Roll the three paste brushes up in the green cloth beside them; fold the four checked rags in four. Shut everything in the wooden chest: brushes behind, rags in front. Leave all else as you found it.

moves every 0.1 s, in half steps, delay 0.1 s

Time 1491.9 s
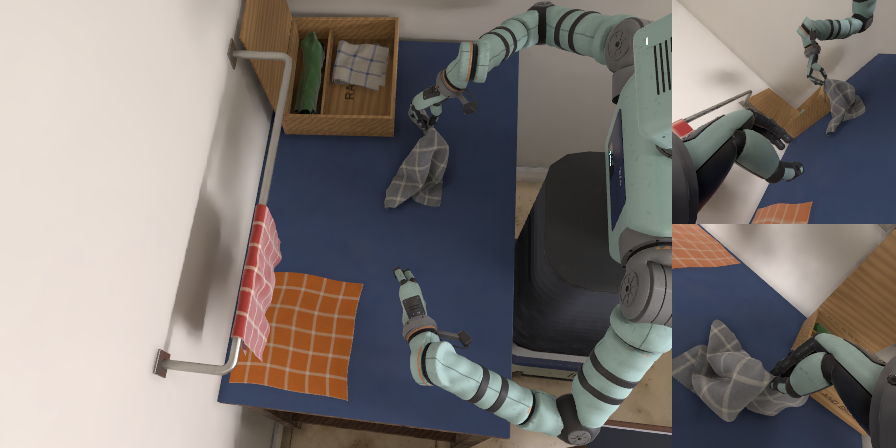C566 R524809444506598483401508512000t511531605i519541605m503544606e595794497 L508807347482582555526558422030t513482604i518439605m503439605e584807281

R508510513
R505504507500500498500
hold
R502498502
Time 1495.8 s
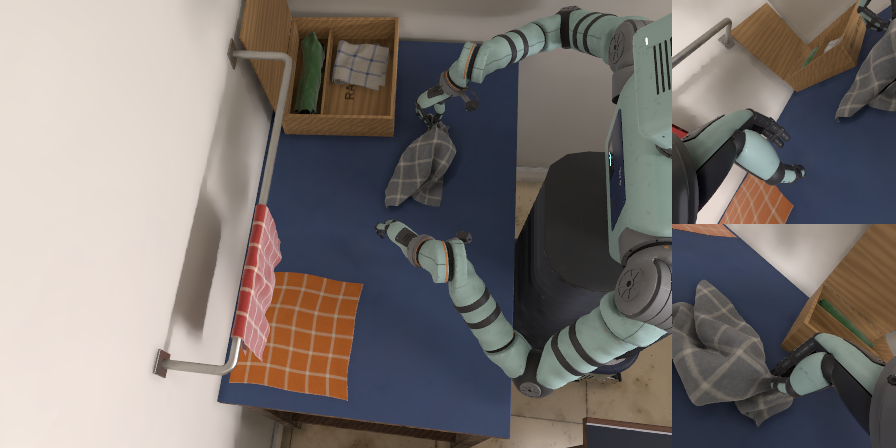C566 R528825455507598482401509512000t511531605i518542605m503545605e609799497 L503812375481597517573525437038t513486604i518435606m503435605e569812303

R500496498t502487500i500515500m500515500 L498506533497486494500
Rt501486500i500517499m500513500 L497506541497484492500
Rt500492500i500510499 L498508543497482492500
R502494500t500497500m500502500 L498508543497482492500
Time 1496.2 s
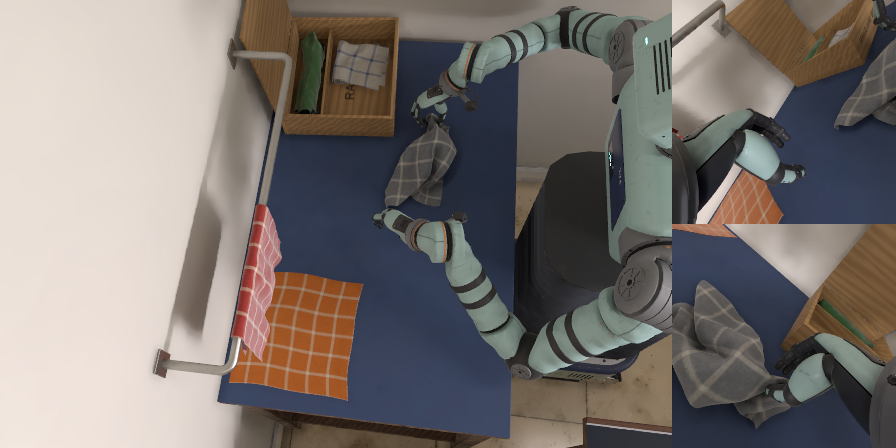C566 R527825455507598482401509512029t513518604i518559605m503560605e609799497 L503814383485598512582519446038t513486604i518435606m503435605e567813314

L498506545497482492500
R502494498 L500508544497482492500e484492546
L498508543497482492500e476484533
R499494496 L497508541497484492500e472478530
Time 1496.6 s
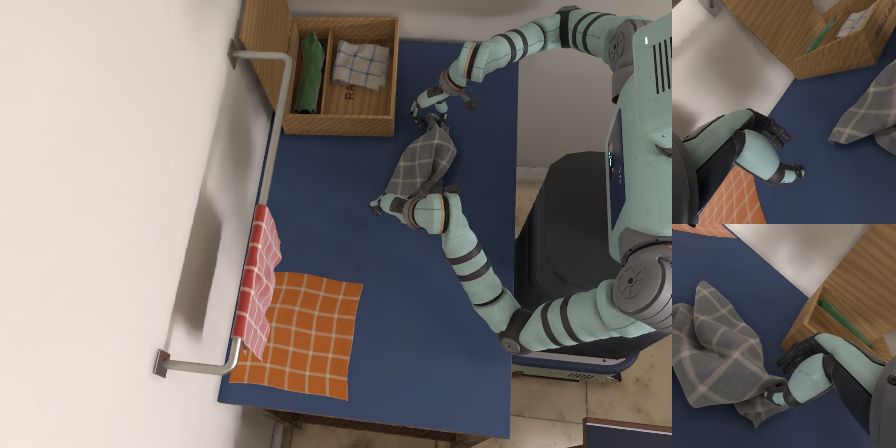C566 R527825455507598482401509512030t513518604i518561605m503560605e609799498 L502817393490599508590512457038t513486604i518435606m503435605e563811325

R499494496 L497508541497484492500e472478530
R497490494 L499510538499484494500e473478526
R495484493502500502500 L500510532499486494500e475478521
R492478489504500499500 L499512526499490494500e476478515
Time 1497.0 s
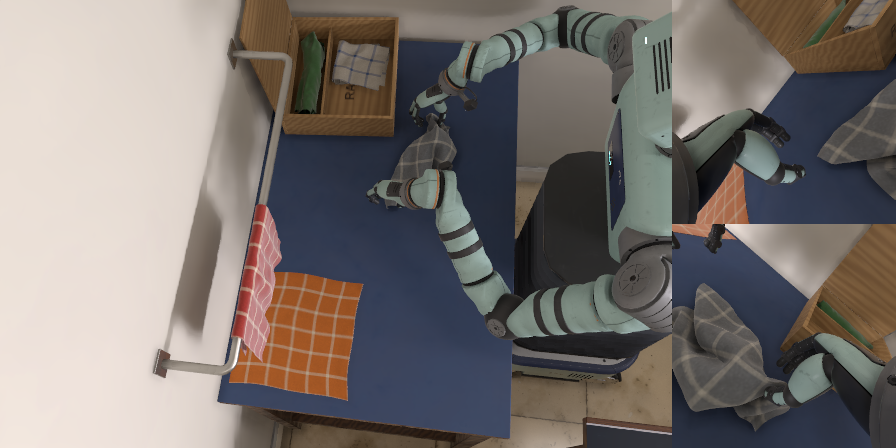C566 R526823454506598483401508512030t513518604i518561605m503560605e607799497 L501820402495600505595506468038t513486604i518435606m503435605e557806331

R492476485504500499500 L499514522499492496500e477478509
R490472485504498499500 L501514520501492496500e479478509
R488470485506498499500 L501514520501490494500e481478511
R488474485506500499500 L501514520501492496500e483482512
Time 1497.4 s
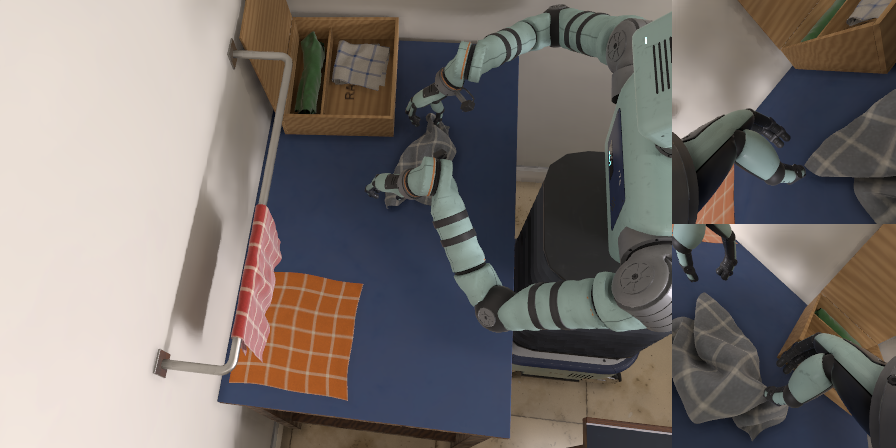C566 R524818451507599486401509512030t513518604i518561605m503560605e600797497 L501824407499600505597502475038t513486604i518435606m503435605e553801333

R490476487504500499500 L502512518499494496500e488486514
R494480489 L502508512499494496500e489488509
R497486492502500500500 L501502506e490488503
Le494492499
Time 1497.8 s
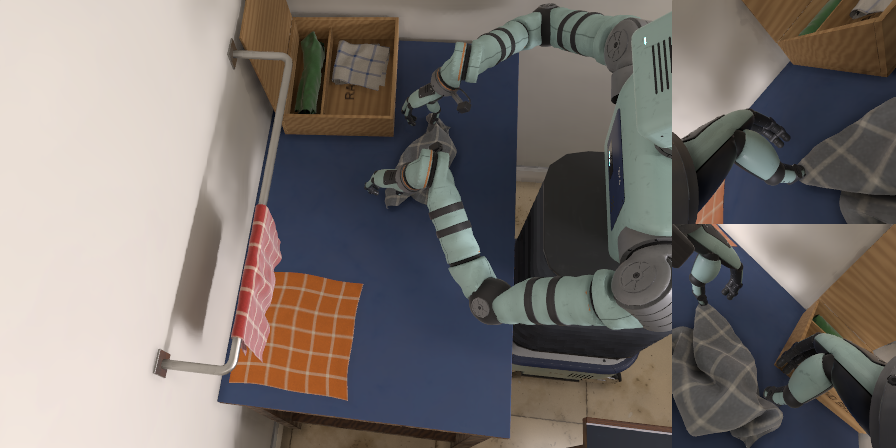C566 R522814449508599488401509512030t513518604i518561605m503560605e595795496 L501827411501600505598500479038t513486604i518435606m503435605e550799335

hold
R502496498
hold
L502498500
L504502499
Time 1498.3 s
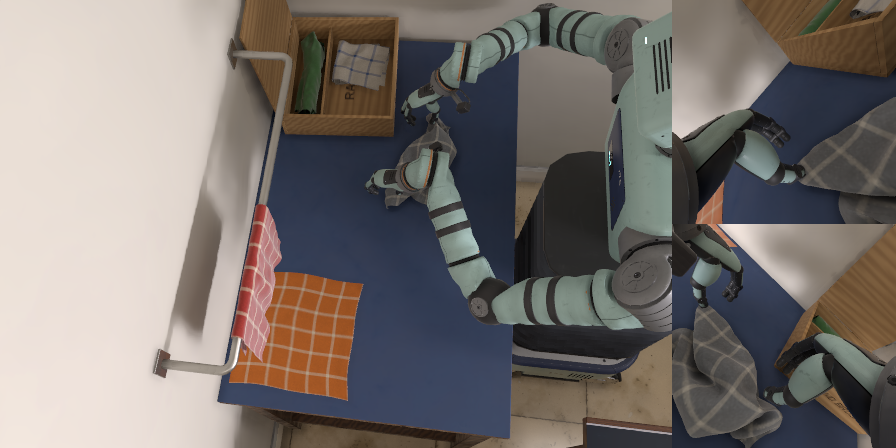C566 R522814449508599488401509512030t513518604i518561605m503560605e595795496 L501827410501600505598500479038t513486604i518435606m503435605e550798335

L508506497
L512512498
L514516498
L512518498
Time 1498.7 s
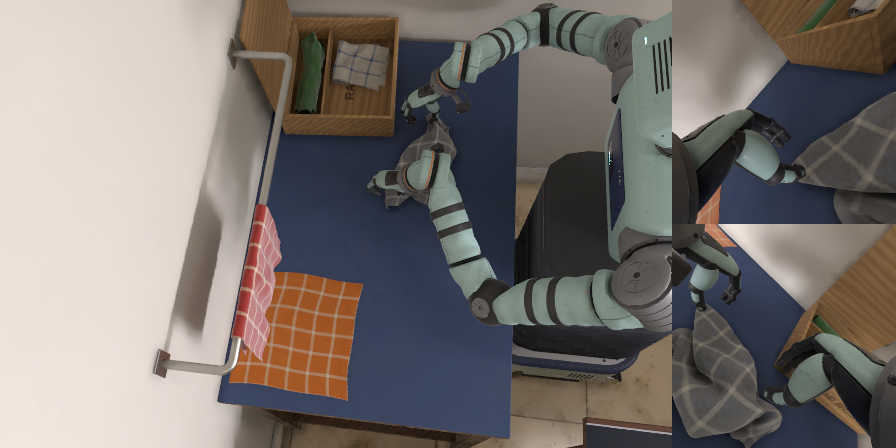C566 R522814449508599488401509512030t513518604i518561605m503560605e595795496 L502829411501600505598500479038t513486604i518435606m503435605e551800335

L508516499
L504514497
L504514497
L502512498
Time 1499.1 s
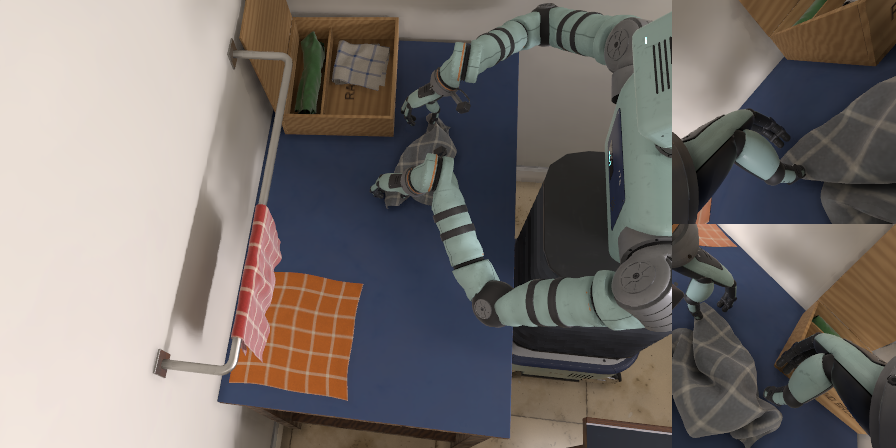C566 R522814449508599488401509512030t513518604i518561605m503560605e595795496 L503833411501600505598500479038t513486604i518435606m503435605e553801334

L502510498
L502506498
L502502498
hold
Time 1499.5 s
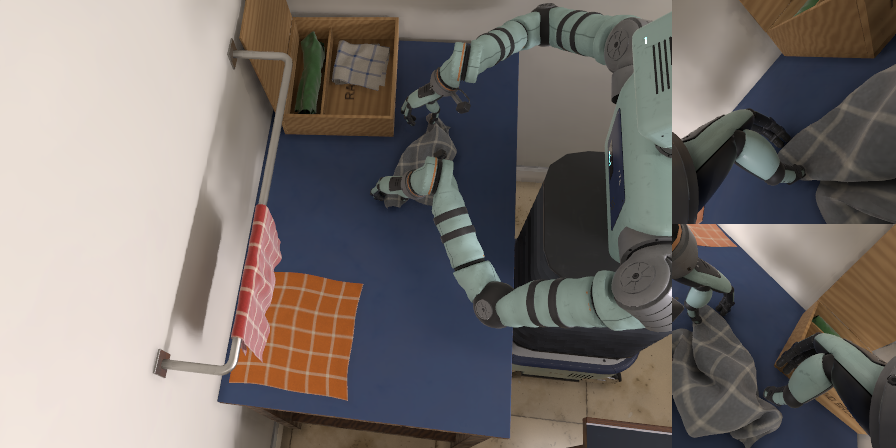C566 R522814449508599488401509512030t513518604i518561605m503560605e595795496 L503836411501600505598500479038t513486604i518435606m503435605e553802334

L502498498
hold
Lt500501500
Lt500497500i500503500m500503500
Lt500494500i500505500m500505500
Lt500495500i500506500m500505500
Lt500495500i500506500m500505500
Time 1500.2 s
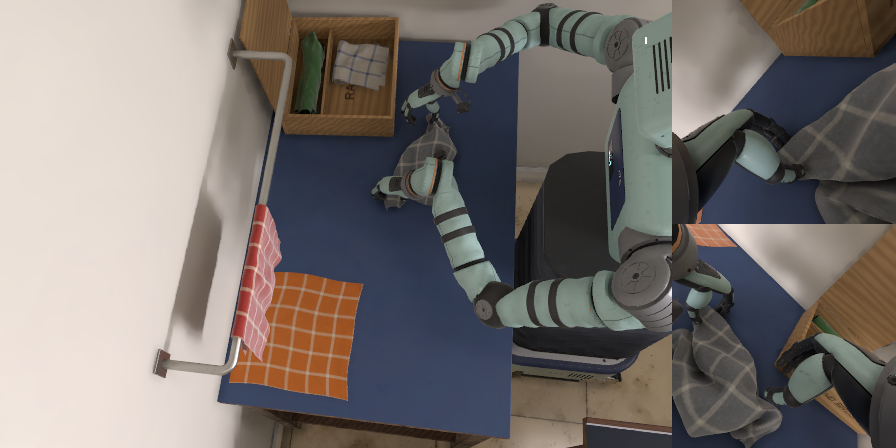C566 R522814449508599488401509512030t513518604i518561605m503560605e595795496 L503836411501600505598500479031t513482604i518439606m503439605e553802334

Lt500496500i500506500m500505500
Lt500496500i500506500m500505500
Lt500496500i500506500m500505500
Lt500495500i500506500m500505500
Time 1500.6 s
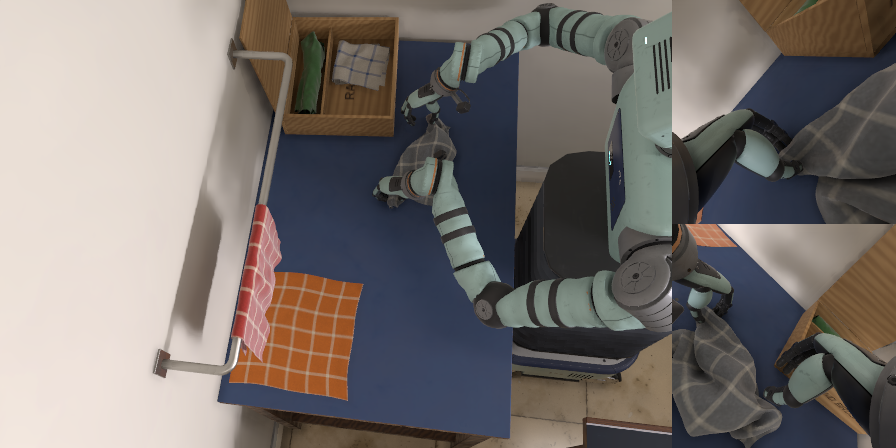C566 R522814449508599488401509512030t513518604i518561605m503560605e595795496 L503836411501600505598500479020t513478605i518446606m503445605e553802334

Li500506500m500505500
Lt500495500i500506500m500505500
Lt500495500i500507500m500505500
Lt500495500i500507499m500505500
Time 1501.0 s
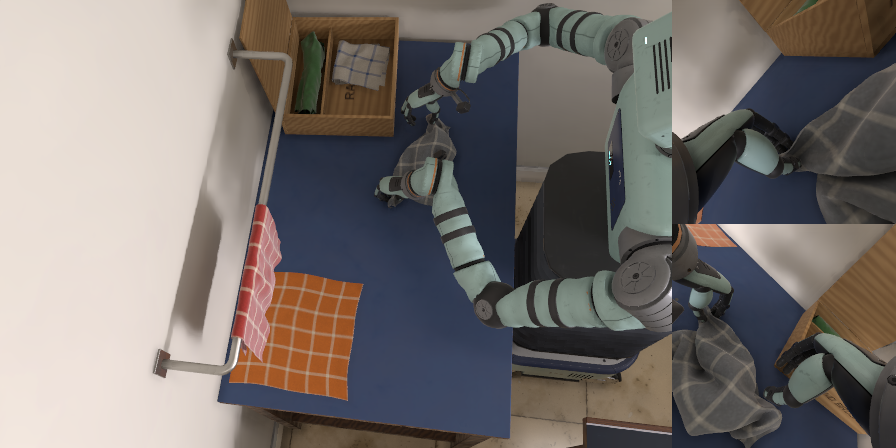C566 R522814449508599488401509512030t513518604i518561605m503560605e595795496 L503836411501600505598500479009t513474605i518453606m503451605e553802334

Lt500494500i500507498m500506500
Lt500494500i500506498m500506500
Lt500493500m500506500
Lt500496499i500503499
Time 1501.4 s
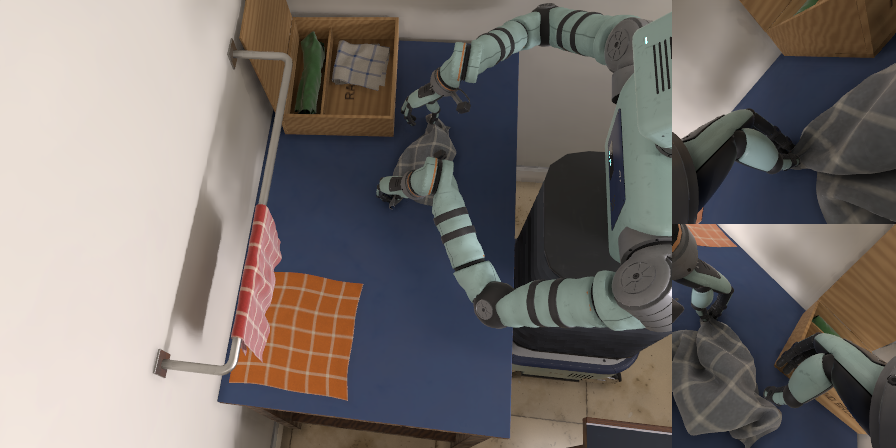C566 R522814449508599488401509512030t513518604i518561605m503560605e595795496 L504836411501600505598500479002t513471606i518458606m503456607e553801334

Lt500491497i499505498m501505497
Lt501486495i499508497m501506496
Lt501483494i498510496m501507496
hold
hold
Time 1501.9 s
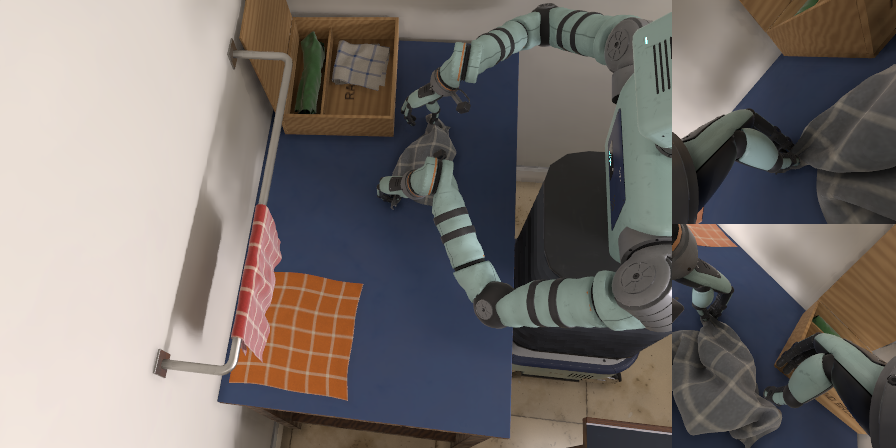C566 R522814449508599488401509512030t513518604i518561605m503560605e595795496 L503836411501600505598500479000t513470605i517458605m503457606e553801334

hold
hold
hold
Lm500506497
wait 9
Rt500502500i500498500m500499500 L500496498t502481494i500511496
R501498496t500507499i500496499m500498499 L499494496m501507497
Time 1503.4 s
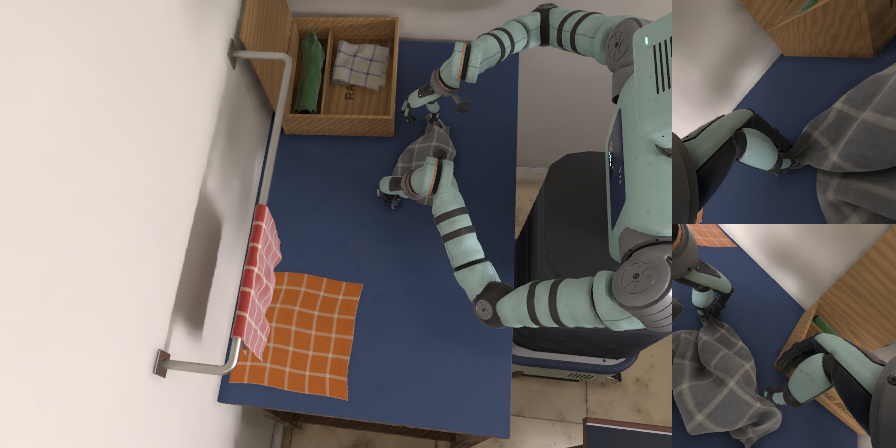C566 R522814449508599488401509512030t513518604i518561605m503560605e595795496 L503836411501600505598500479000t512471606i516458605m503458606e553801334

Rt500502500i500499500m500499500 L499490496
R503496494t500499500 L499484494t502480493
R505496489 L499480490
R504498485500500502500 L496482486
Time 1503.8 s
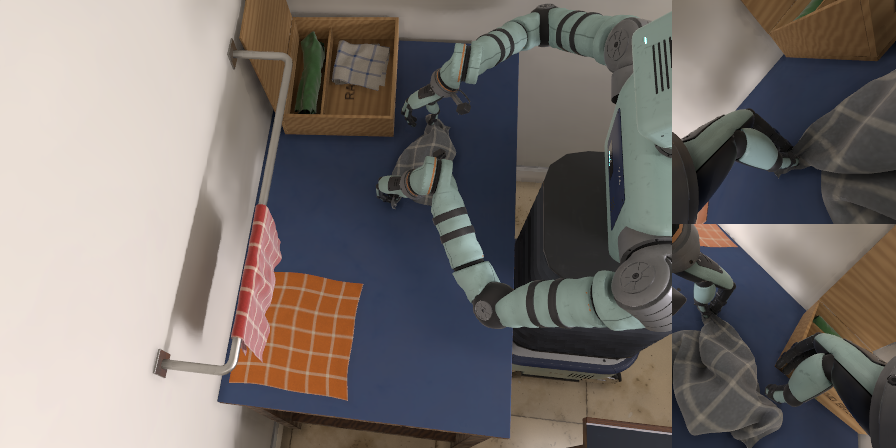C566 R522814448507599488401509512027t513519604i518559605m503559605e595795496 L503833409501600505598500479000t512471606i515459605m502458606e553801333

R505498479 L493484481502502500500
R505500473500500502500 L491488475504502499500
R506502469503500504500 L486492468504502499500
R505502465 L485492466e490492467
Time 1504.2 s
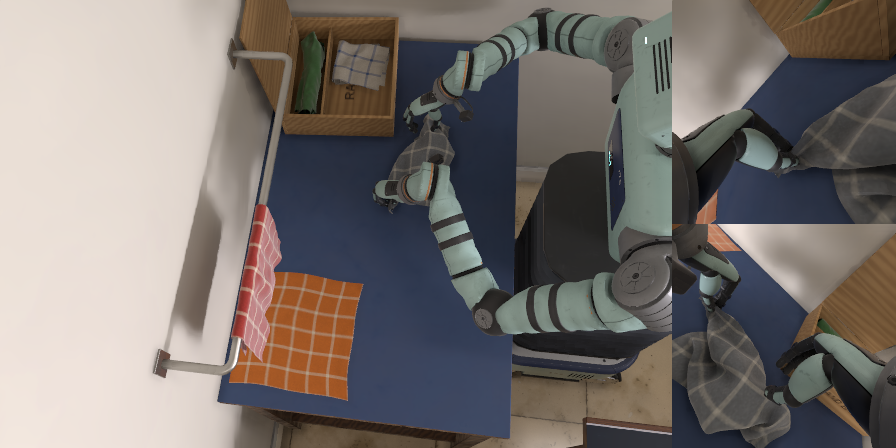C566 R523815443506599489401507512028t513519604i518559605m503559605e593797494 L500831405501600507597500478000t512471606i515459605m502458606e552801328

R505502463500500502500 L485492464502504500500
R507504465501500504500 L485492464504504497500
R508504467 L485492464504502497500
R507502465501500504500 L485492464504502499500
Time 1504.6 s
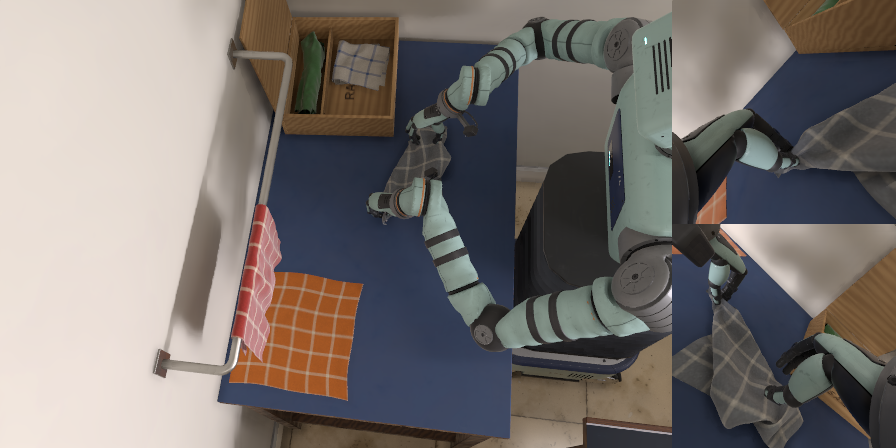C566 R524816435503599490401505513028t513519604i518559605m503559605e591800489 L497830397503600509597500475000t512471606i515459605m502458606e550800321

R507502465 L485492464502504500500
R505502465500500502500 L483492466502504500500
R505504465503498504500 L483492466504502499500
R507504465 L485492466504502499500
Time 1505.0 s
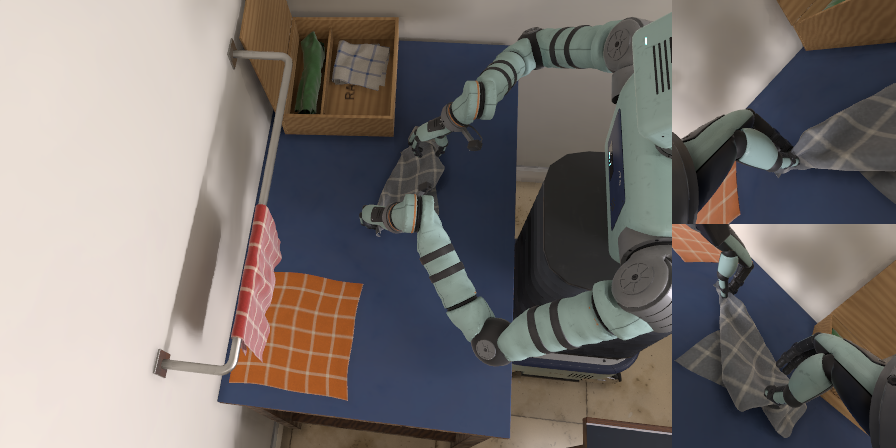C566 R525818428501600491401502512028t513519604i518559605m503559605e589802484 L493829389503599511596500473000t512471606i515459605m502458606e550799314

R508502467500500502500 L488494467502504500500
R506502471500500502500 L488494469502504500500
R505500477500500502500 L491494477
R504500485500500502500 L494494485
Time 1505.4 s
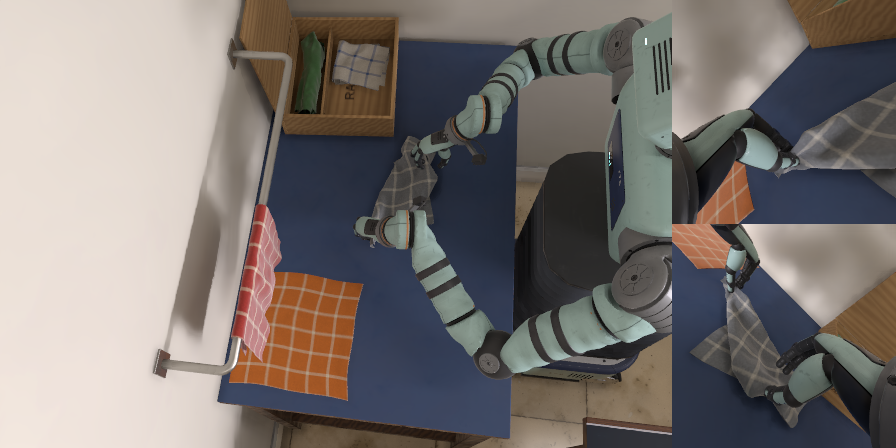C566 R526819421500600491401501512028t513519604i518559605m503559605e587805480 L490828383504599513596500471000t512471606i515459605m502458606e550798309

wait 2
L502498500
hold
R502496498t500501500i500499500m500499500
R499498492t500503500i500498500
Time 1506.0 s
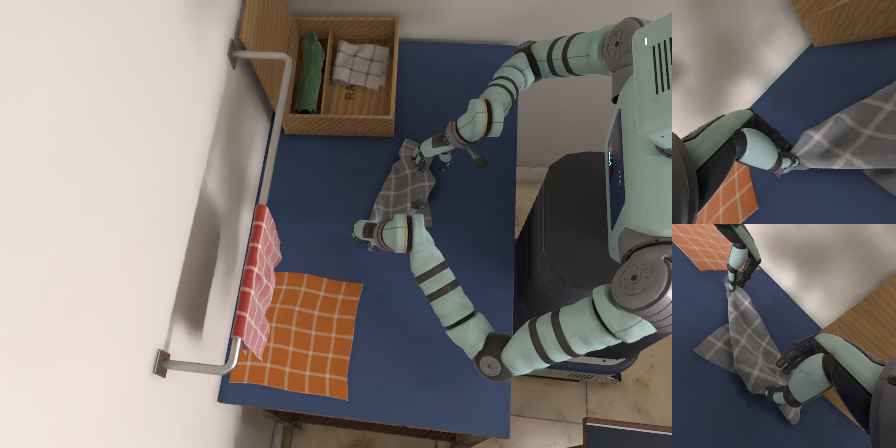C566 R526819421499600491401500512027t513519604i518559605m503559605e587805479 L490828382504599513596500471000t512471606i515459605m502458606e550797308

R498500484502498500500t500501500i500499500
R497502474t500503500i500498500m500499500
R493504465502496500500t500499500i500501500m501500500
R489506459502494502500t500499500i500501500m500501500
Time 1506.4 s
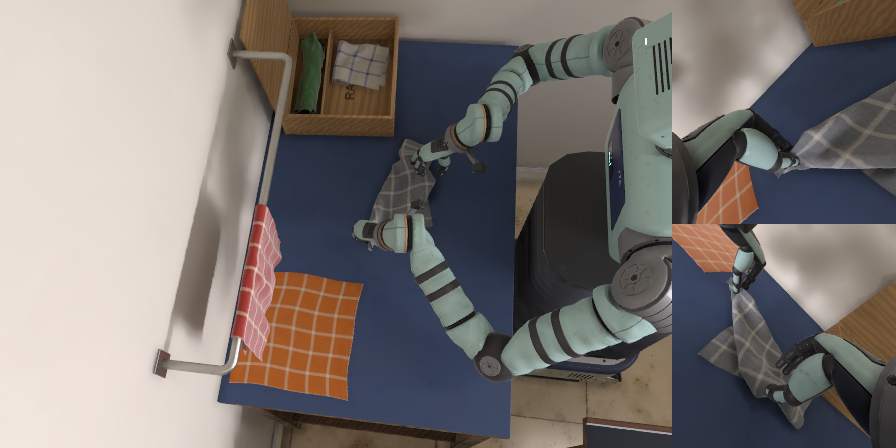C566 R524820415500600493401500510024t513521604i518558605m503558605e584806475 L490828382504599513596500471000t512471606i515459605m502458606e550797308

R488508455502494502500m500501500
R490506455502496500500
R490506455502496500500
R490508457504494499500
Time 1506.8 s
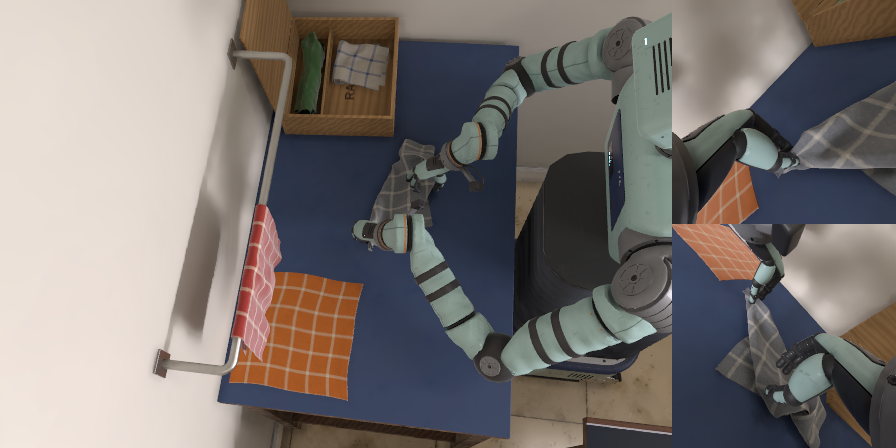C566 R522822407500600494400500507026t513520604i518559605m503559605e579807467 L490828382504599513596500471000t512471606i515459605m502458606e550797308

R491510461
R494514469500498502500
R495518476500498502500 L502496500
R498522486
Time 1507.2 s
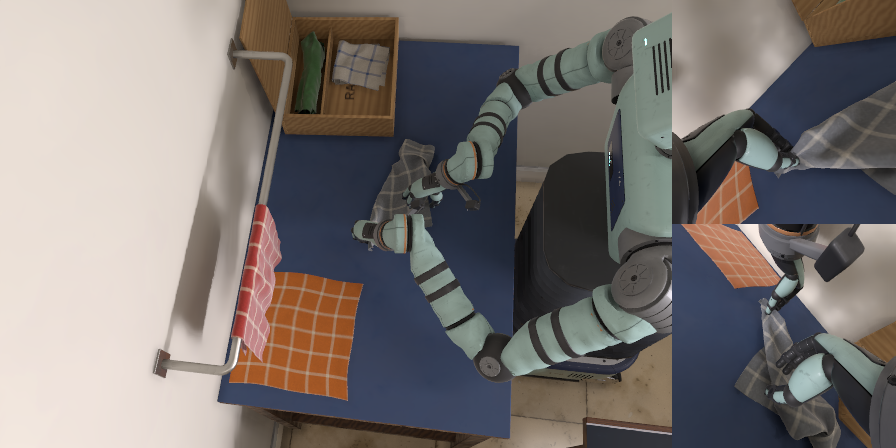C566 R519826398500600497400500504026t513520604i518559605m503559605e577807461 L490828382504599513596500471000t512471606i515459605m502458606e550797308

R499526494500498500500
R500528498
R500524498
R500520498
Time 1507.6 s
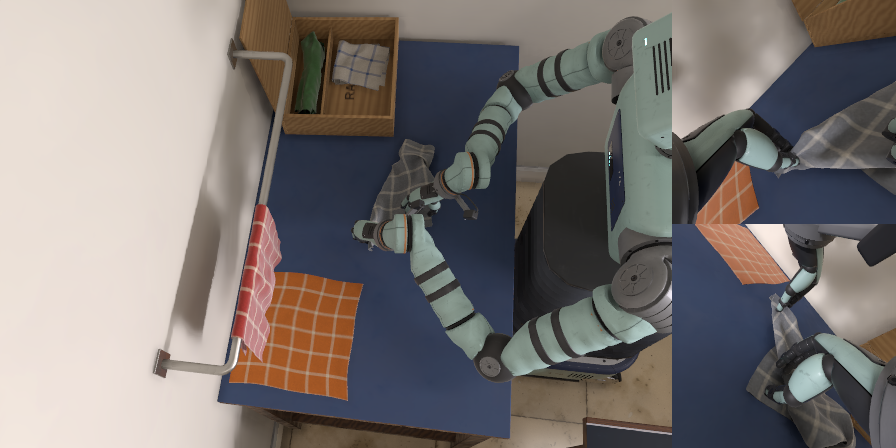C566 R519832397500600497400500503026t513520604i518559605m503559605e577807462 L490828382504599513596500471000t512471606i515459605m502458606e550797308

R502516498
R502510500
R502506502
R502504502
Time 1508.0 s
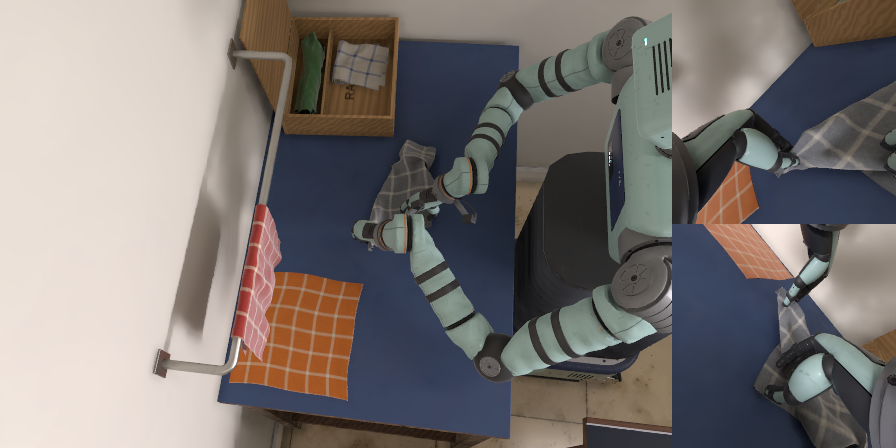C566 R519836397500600497400500503026t513520604i518559605m503559605e578808462 L490828382504599513596500471000t512471606i515459605m502458606e550797308

R502502500
R502502500
Rm500500501
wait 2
Rt500504500i500496500m500497501
Rm500496500
